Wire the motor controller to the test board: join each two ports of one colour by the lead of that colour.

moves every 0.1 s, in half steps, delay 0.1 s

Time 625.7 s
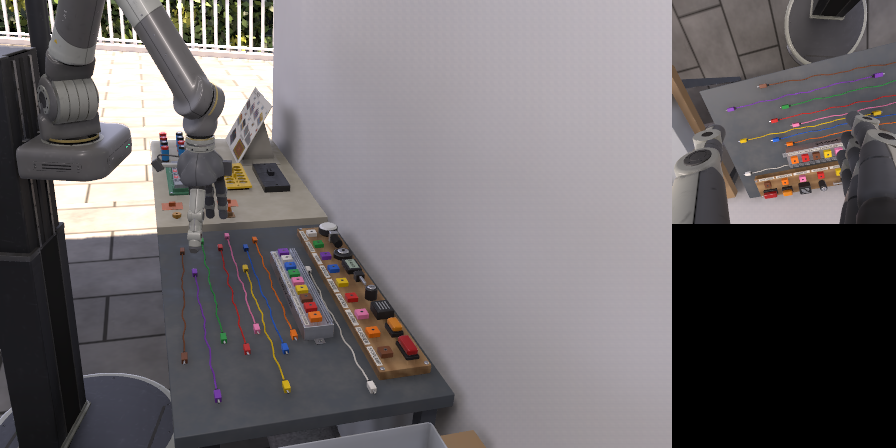C523 R439635564500600500499500600152t500408676i530590678m500590678r470590678e377499601

hold
Ri500503499r500503499
Ri500513494r500513494
Ri500520490r500520490
Ri500528482r500528482
Ri500522485r500522485
Ri500515489r500515489
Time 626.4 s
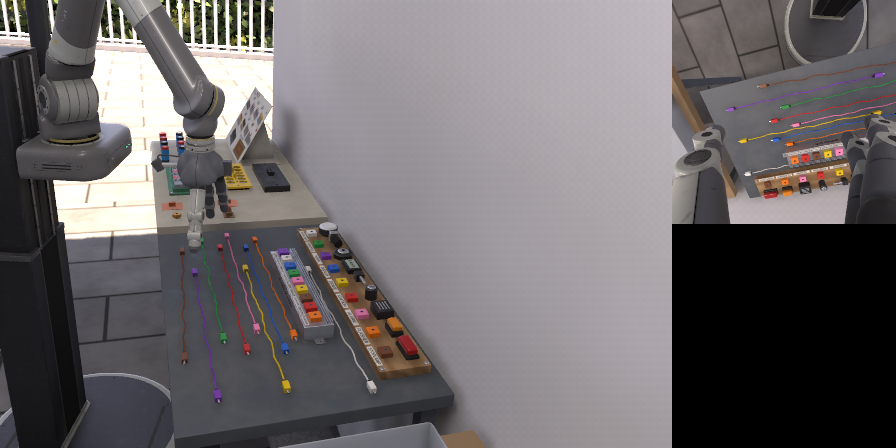C523 R439635564500600500499500600152t500407676i530614666m500590678r470614666e377499601

Ri500507494r500507494
hold
Rt500501500i500501499m500499500r500501499
R500490500t500509500m500491500
R500474500t500512500m500488500
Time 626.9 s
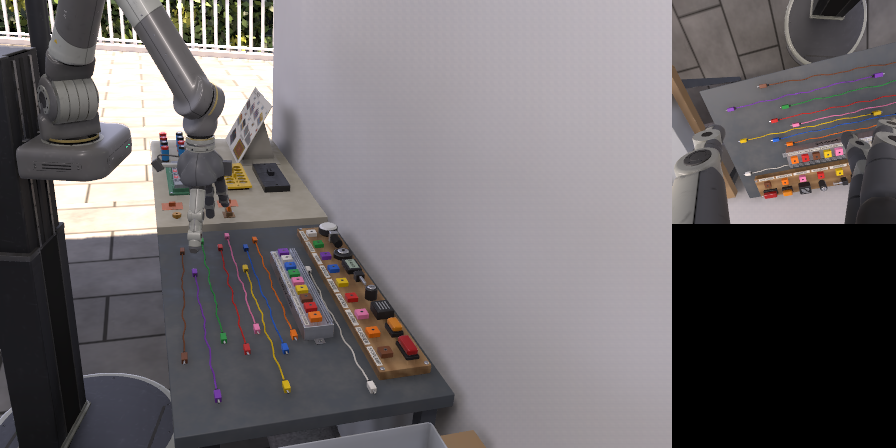C523 R439635564500600500499500600152t500408676i530621660m500589678r470621660e377499601

R500466500t500511500m500489500
R500466500t500509499m500490499
R500478500t500508499m500489499
Rt500507499m500489499
Rt500506500m500488500
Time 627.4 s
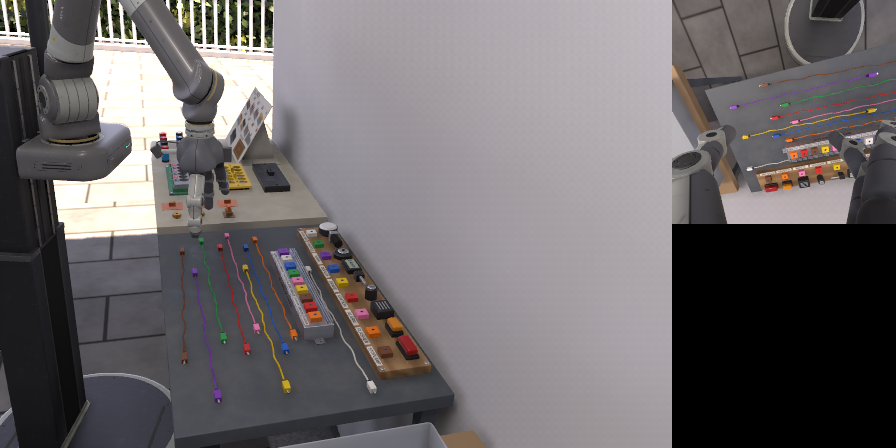C523 R439628564500600500499500600123t500424676i530623659m500570678r470623659e374496604

R500500500t500507500m500487500
Rt500508500m500487500
Rt500509500m500487500
Rt500509500m500488497
Rt500509500m500488492
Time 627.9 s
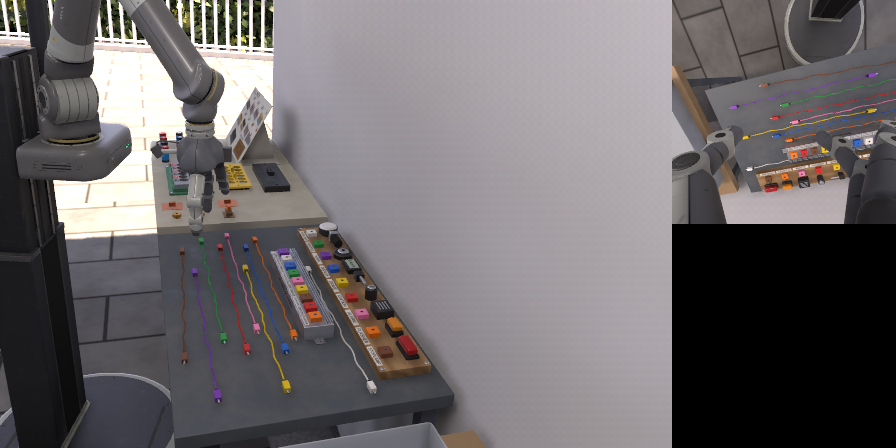C523 R439628564500600500499500600095t500434676i530623659m500552678r470623659e374496604

Rt500509500m500487487
R504500504500500498500t500510500m500487485
R511502509502500496500t500510500m500489490
R516504517504502496500t500510499m500490495
R522504522503504494500t500511492m500491499
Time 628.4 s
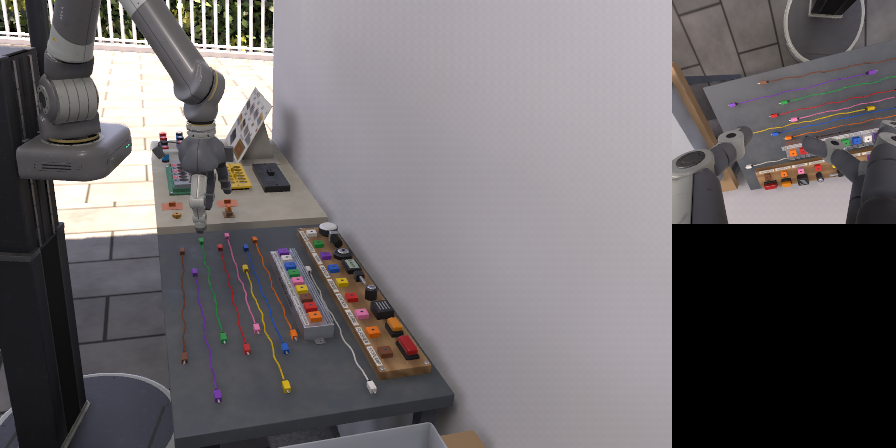C523 R441628565502600501499499600062t500446676i530623659m500532661r470623659e374496604

R529504527503502492500t500512488m500494500
R535504533505502489500t500512484m500495499
R540506536507504485500t500512488m500497500
R544504542509506485500t500509493e499502492
R549502547510508483500t500507497m500499500e499502490
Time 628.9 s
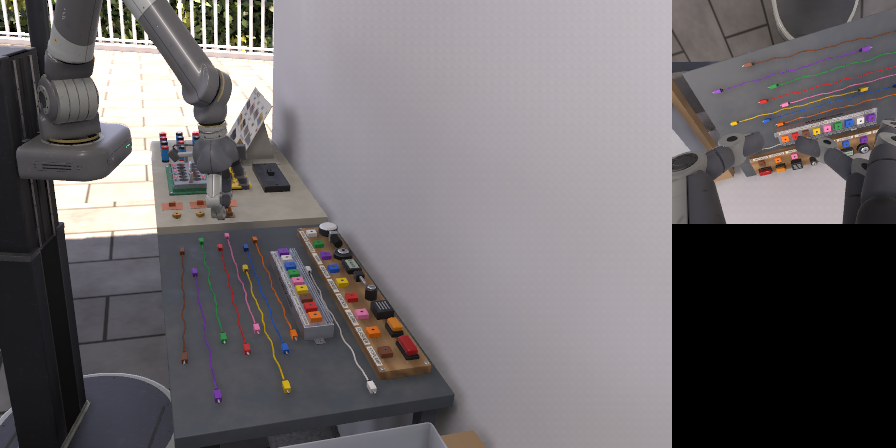C523 R450630574512599505502494600034t500465659i530623659m500523660r470623659e375497604

R554502553510508481500t500506500e499502492
R556500559510510481500t500505501e501504494
R557496563512512481500t500504500m500498499e501504494
R559492564514512480500t500501500m500500499e501502494
R559488566514514479500t500502499m500497499e501502492
